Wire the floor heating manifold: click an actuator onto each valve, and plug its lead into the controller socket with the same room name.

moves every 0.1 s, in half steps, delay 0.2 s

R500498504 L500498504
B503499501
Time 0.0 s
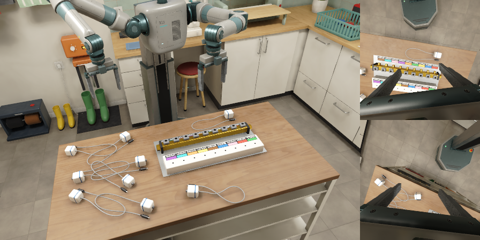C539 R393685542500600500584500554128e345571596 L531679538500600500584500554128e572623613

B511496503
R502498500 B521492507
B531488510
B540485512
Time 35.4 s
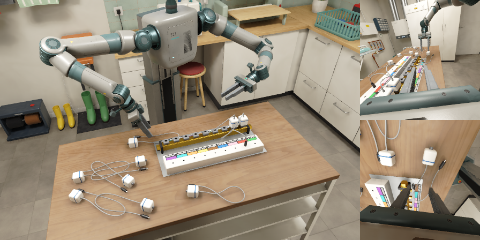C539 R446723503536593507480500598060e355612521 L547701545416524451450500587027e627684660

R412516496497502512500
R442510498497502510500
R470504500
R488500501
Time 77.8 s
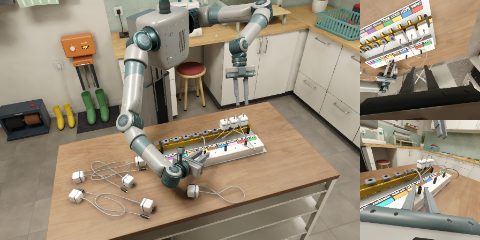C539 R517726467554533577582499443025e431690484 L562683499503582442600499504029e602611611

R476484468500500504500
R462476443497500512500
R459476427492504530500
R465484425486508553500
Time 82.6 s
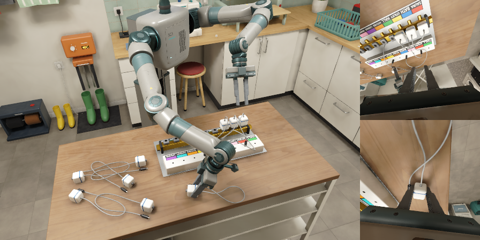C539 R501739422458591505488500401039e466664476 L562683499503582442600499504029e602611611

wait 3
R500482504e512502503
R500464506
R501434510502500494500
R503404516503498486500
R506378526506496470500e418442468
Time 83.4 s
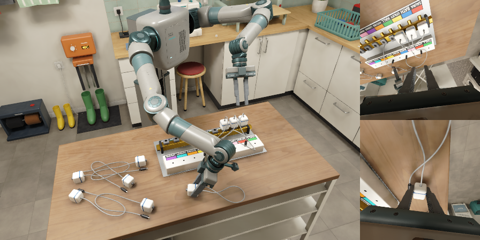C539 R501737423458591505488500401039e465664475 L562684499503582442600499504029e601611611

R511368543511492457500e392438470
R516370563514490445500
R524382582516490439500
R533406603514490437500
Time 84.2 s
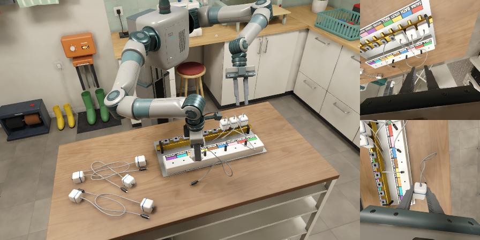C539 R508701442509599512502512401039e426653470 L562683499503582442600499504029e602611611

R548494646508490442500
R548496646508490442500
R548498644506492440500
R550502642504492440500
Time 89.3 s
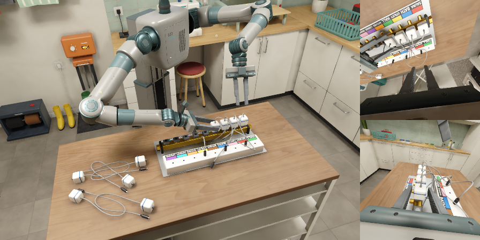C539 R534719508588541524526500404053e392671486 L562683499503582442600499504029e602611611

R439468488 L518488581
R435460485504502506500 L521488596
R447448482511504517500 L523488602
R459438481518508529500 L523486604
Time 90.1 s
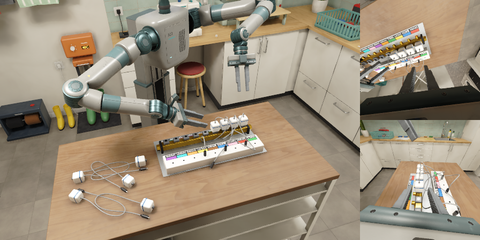C539 R518706502581552525521514403053e382646485 L568680526503581442600499505029e613609635

R521474433530536566500 L514492561
R523484425527540570500 L506496532
R525490422523544570500
R525500424519546569500
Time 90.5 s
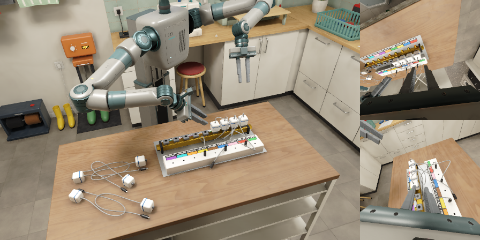C539 R520699493562575525494536407028e393653480 L572678543503581442600499505029e616607651

R525508428515548571500
R523518433509548571500
R522528441505550571500
R520540447499550570500e649468492
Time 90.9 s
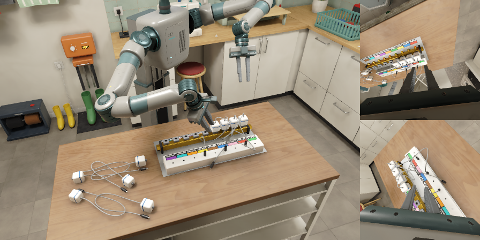C539 R524699478532592523453537420028e421659472 L572678544503582442600499505029e616607652

R517550451493552568500e643446496
R513558455487552567500e640438504
R511564459483550567500e645448518
R511570463480548565500e654462533
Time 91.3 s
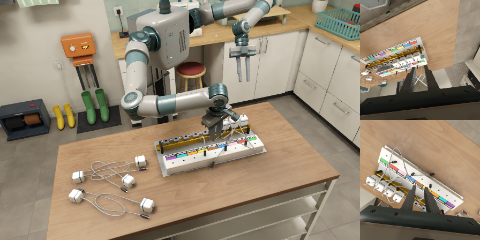C539 R528705467497598522420511441028e448654470 L573678544503582442600499505029e616607652

R510572469476546562500e661474549
R508570472474540556500e658490563
R506562476473534548500e651516573
R503550482475526538500
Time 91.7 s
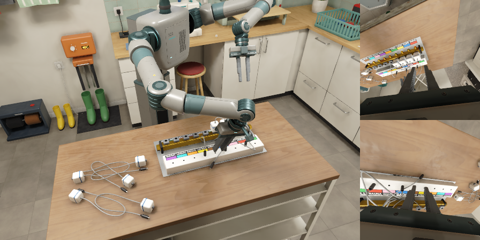C539 R531717460464591518410470469028e474646474 L573678544503582442600499505029e616606652

R501538490482518527500
R498526496489510515500
hold
R496506500496500502500
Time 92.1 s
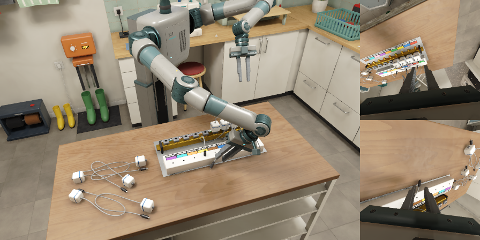C539 R532726456444581516417444492028e497650486 L573678544503582442600499504029e616606652

hold
R496500504
hold
hold
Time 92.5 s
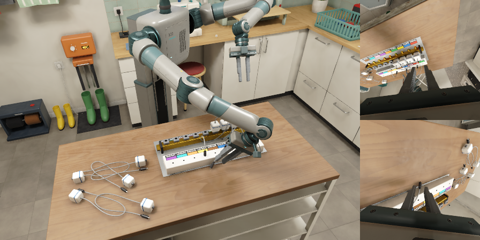C539 R532728456442580514419442495028e500652489 L572678544503582442600499504029e616606652

hold
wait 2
R494498504
L498496502
hold
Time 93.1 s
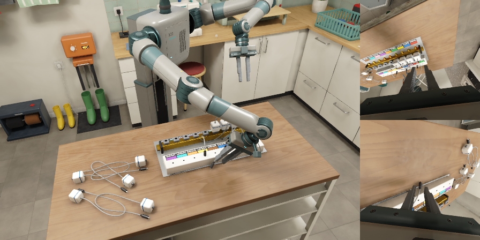C539 R532729456442580514419442495028e500652488 L573678544503582442600499504029e616606652

R496496504
hold
hold
R490506503
R484516505
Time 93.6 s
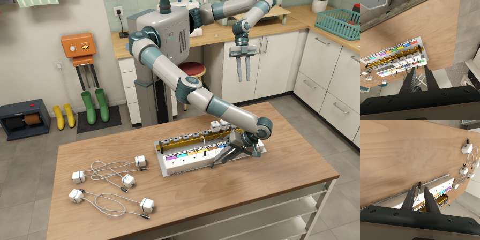C539 R532728456442580514419442495028e499651488 L573678544503582442600499504029e616606652

R473528508
R469534510502498500500
R471532508
R478526506
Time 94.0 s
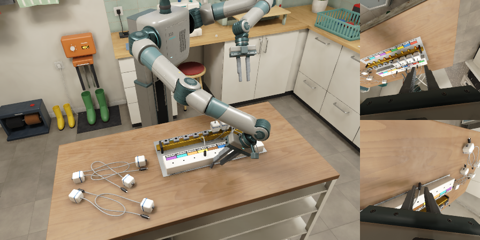C539 R529731456442580514419442495028e497653486 L573678544503582442600499504029e616606652

R486514505
hold
R496498504
hold
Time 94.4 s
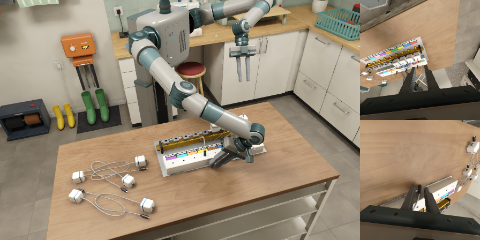C539 R525737457441580514419442493028e493655484 L572678544503582442600499504029e616606652

hold
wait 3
R500496502
hold
hold
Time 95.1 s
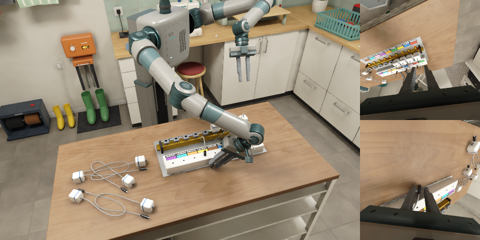C539 R525737457441580514419442494028e492655484 L572678544503582442600499504029e616606652

R498498502
hold
hold
R504490498504504500492
R508484499508510501500
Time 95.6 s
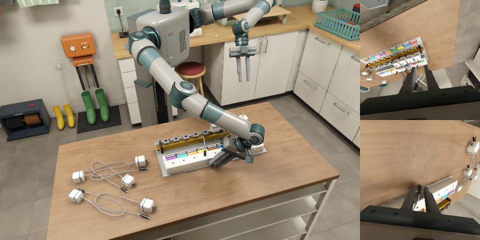C539 R526737457441580514419442494028e493655485 L572678544503582442600499504029e616606652

R500494502
R487510509504504500500
R483514507
hold
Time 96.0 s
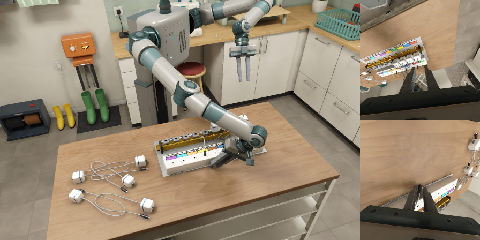C539 R526736456442579520419442495020e497656487 L573678544503582442600499504029e616606652

hold
hold
hold
L498500502
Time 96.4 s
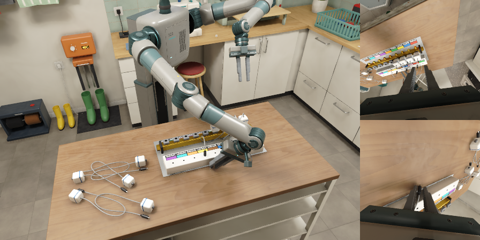C539 R525738457442579520419442495020e495657487 L572678544503582442600499504029e616606652

R496498506
R493502508
R489506509
hold
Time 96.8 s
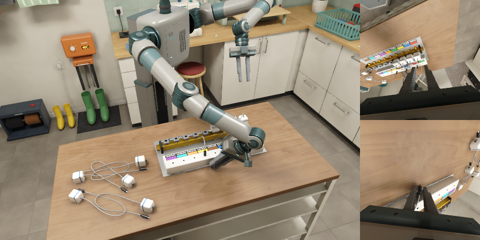C539 R525738457442579520419442495020e495657487 L572678544503582442600499504029e616606652

hold
hold
R498498504500502502480
hold
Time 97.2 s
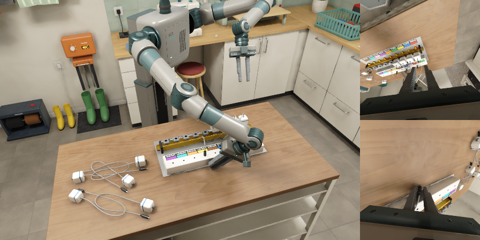C539 R524739457442579520419442495020e494657486 L572678544503582442600499504029e616606652

R498496504500500500500
R498496504
hold
hold
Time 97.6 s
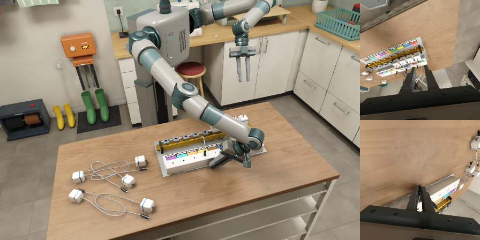C539 R524739458441578521419441495011e494658486 L572678544503582442600499504029e616606652

hold
R498482504
R498464504500498498500
R501438508503492492500
R503416514503484484500e451426459
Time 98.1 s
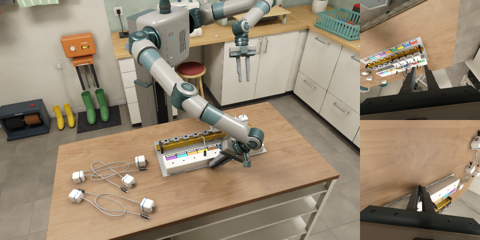C539 R524738458442579520419441495011e494657486 L572678544503582442600499504029e616606652

R508406523506472474500e429410453
R510406531508458466500
R513406539509448461500
R519402543511440459500
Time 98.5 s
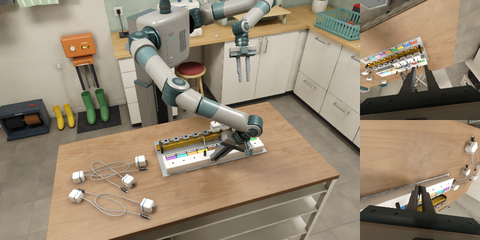C539 R525725459447583516415449486011e484645478 L572678544503582442600499504029e616606652

R525398546511434461500
R533400546510428465500
R543408547510424469500 L500498502
R553420548512422475500
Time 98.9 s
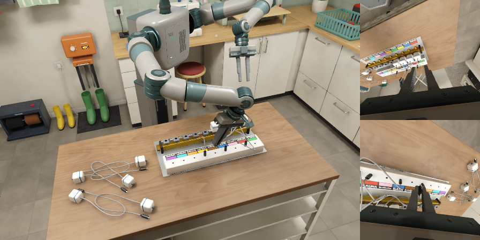C539 R528708466466594504417471453011e468632471 L572678544503582442600499504029e616606652

R565436549511420483500
R579452550509420491500
R591466550506418496500
R603480547504418502500
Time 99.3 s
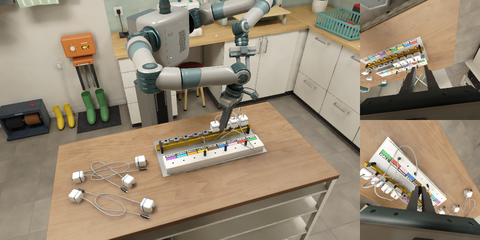C539 R538694474482598498446488417011e465625471 L572678544503582442600499504029e616606652

R609496546501418508500e625492553
R609510542499418514500e630498563
R602522535495420518500e633502573
R588534528492422524500
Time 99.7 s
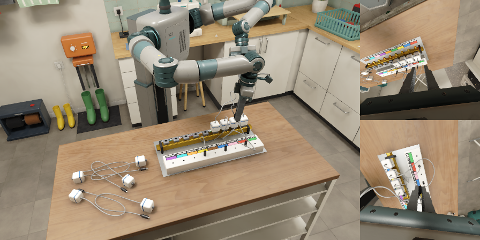C539 R556690482483598493494492401011e482623477 L572678544503582442600499505029e616606652

R573550517488424527500
R554566504484426531500
R539582493482430533500
R523592486480438535500
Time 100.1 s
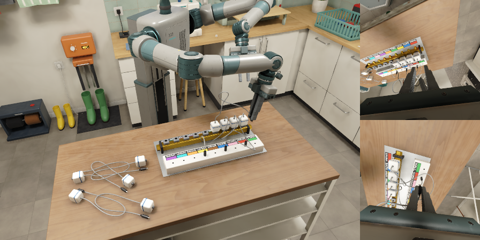C539 R573696488476595479543491410011e505625491 L573678544503582442600499505029e616606652

R515590485480448531500
R507582490484464523500
R502568494491480513500
R498554496
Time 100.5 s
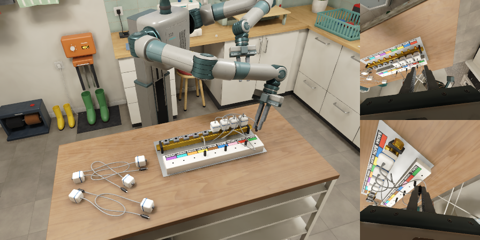C539 R579711486469585458576496435011e518633502 L573678544503582442600499505029e616606652

R496540498
R496520500
hold
hold
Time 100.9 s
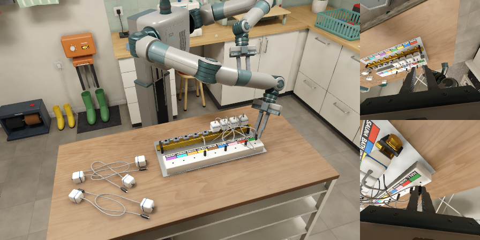C539 R580722485467581452582498442011e521640506 L573678544503582442600499504029e616606652

hold
hold
hold
R496498500
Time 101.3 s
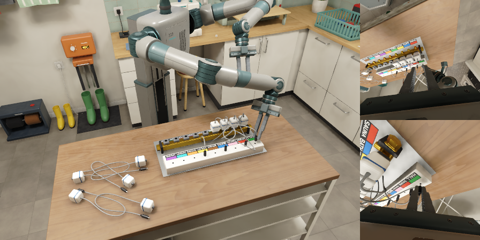C539 R580723485468581452582498442011e521641506 L573678544503582442600499504029e616606652

hold
hold
hold
R498500500502500500500
R498504500502500502500
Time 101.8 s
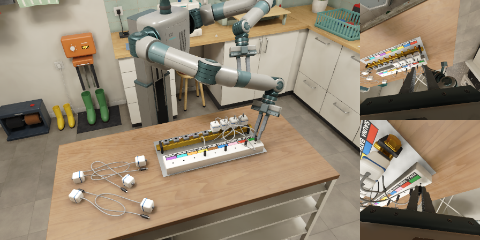C539 R580724485468581452582498442011e521641506 L573678544503582442600499504029e616606652

R498508500
R498510500
R498516500502498498500
R496522502
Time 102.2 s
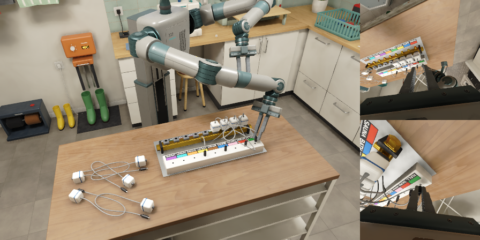C539 R580725485467581453582500442011e522642507 L573678544503582442600499504029e616606652

R494530502504500498500
R494538504506500498500
R494540504508500499500
hold
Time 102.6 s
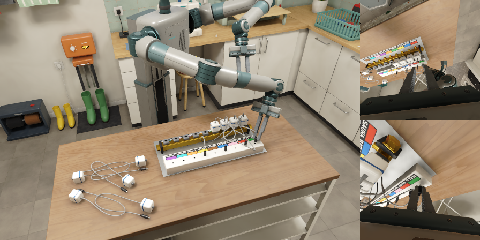C539 R580725485467581452582499442011e522643507 L572678545503581442600499504029e616606652

R494530502506500498500
R496520500
R496514500504500500500
R496510500
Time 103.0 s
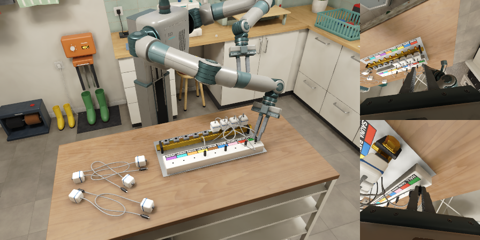C539 R580726485467581452582499442011e522643508 L572678544503582442600499504029e616607652

R496508500
hold
hold
R496502500
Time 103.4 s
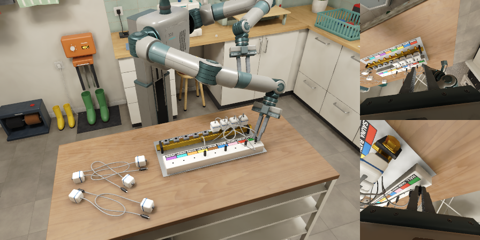C539 R580726485466581452582500442011e523643508 L573678544503582442600499504029e616607652

R496496500500500500500
R498490500
R498484500
hold
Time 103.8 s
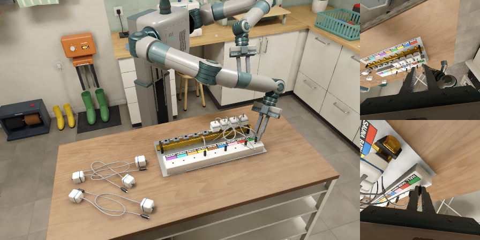C539 R580726485466581453582500442011e522643508 L573678544503582442600499504029e616607652

R496490502
hold
hold
hold
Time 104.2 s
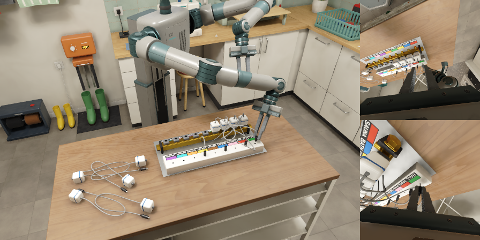C539 R580724485466581452582500442011e522642507 L573678544503582442600499504029e616606652

R494502498496500502500
R492504495492500505500
hold
R496504500
R498506502498498500500
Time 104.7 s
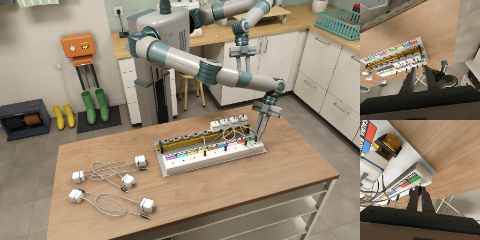C539 R580724484465579450582500442011e523642508 L573678544503582442600499504029e616606652

R496510502
R496516502
R494522502502500498500
R494528502504500498500
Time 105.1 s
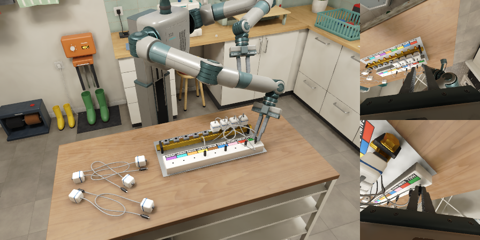C539 R580726484465578449582500443011e523643509 L573678544503582442600499504029e616606652

R494532504506500498500
R494530504506500498500
R494522504
R496514504504500498500
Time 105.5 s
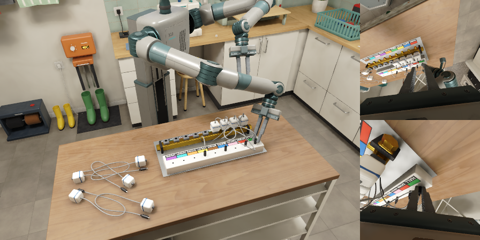C539 R579728484465578449582499443011e523645509 L572678544503582442600499504029e616606652

R496506502504500500500
R498500502502502500500
R498494500
hold
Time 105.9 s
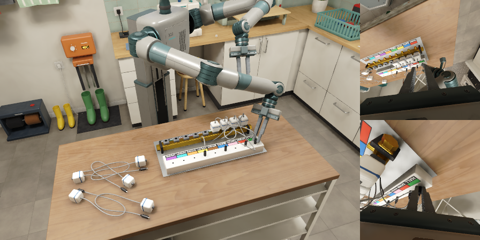C539 R579728484465578449582500443011e524645510 L573678544503582442600499504029e616607652

hold
R498494500498500500515
hold
hold
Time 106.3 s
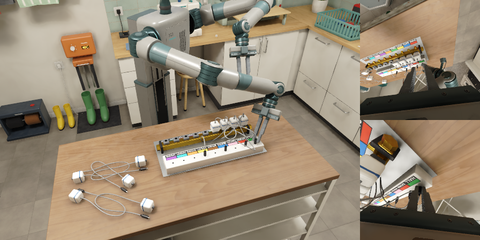C539 R579728484464579450582500442013e524645510 L573678544503582442600499504029e616606652

R496498502
R496498502
R501486508
R509470519
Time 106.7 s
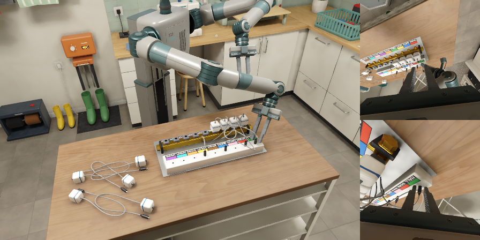C539 R580727484464578449582500442026e524645510 L573678544503582442600499504029e616606652

R521442538
R531416550502500498500
R531384548511500493500
R522364536519500487500
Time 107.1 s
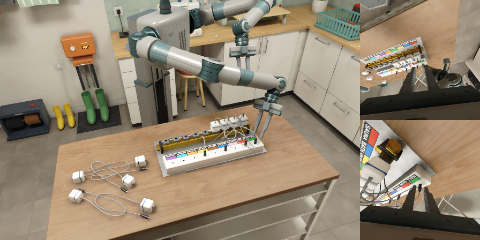C539 R582721488464578449582500442026e525642512 L573678544503582442600499504029e616606652

R509358519527500482500
R499368508529500480500
R496398500525500484500
R496432500517500489500
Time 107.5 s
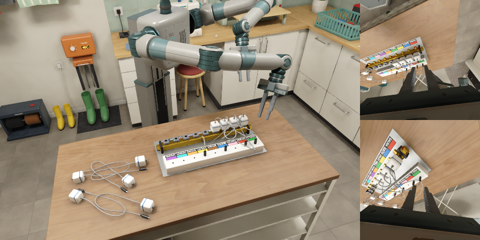C539 R587697494471586459582499442026e524628509 L573678544503582442600499504029e616606652

R498466500508500495500
hold
R498496502
hold
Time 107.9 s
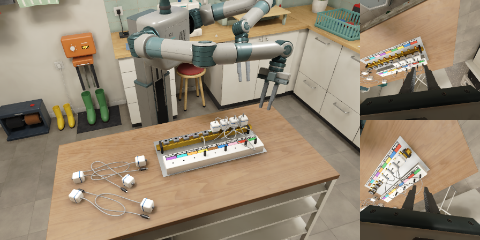C539 R587686494478592467582500443026e517619503 L573678544503582442600499504029e616606652

hold
B500500499
B498495490
B494487474
B489478458
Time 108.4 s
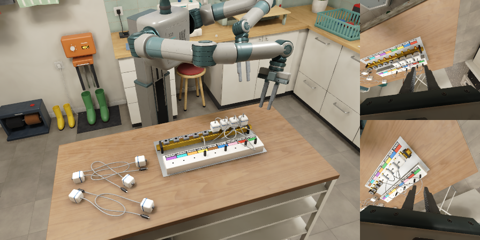C539 R587686494477592468582500442026e517619503 L572678544503582442600499504029e616606652

B485472445
B484469438
B484469437
B485472443
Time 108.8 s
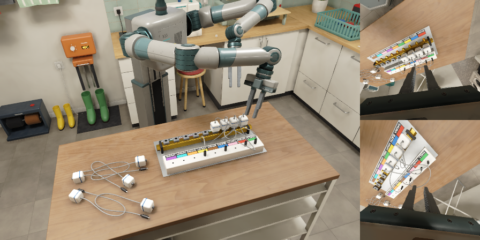C539 R561686477473592470574500433026e492619493 L553678528496582442600500493029e609606630

R507498509500500500500 B488477455
B492484469
B497493486
B499495488
